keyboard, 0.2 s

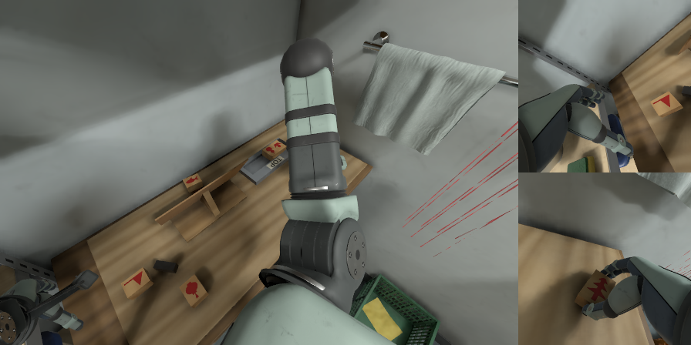R 266 569 526, -10 92 38, 97 0 23, 55, tips 12 5 105, 20 73 105, 5 73 105, -8 34 55. L -338 410 56, 1 100 0, 86 -1 -52, 81, tips 13 10 103, 18 -89 104, 3 -89 105, -11 -90 102. Base. Head -59 49. Camera 1467, 0 75 66, 100 0 0

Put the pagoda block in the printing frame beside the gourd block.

R> x17 thumb 0 -2 0 middle 0 -4 0
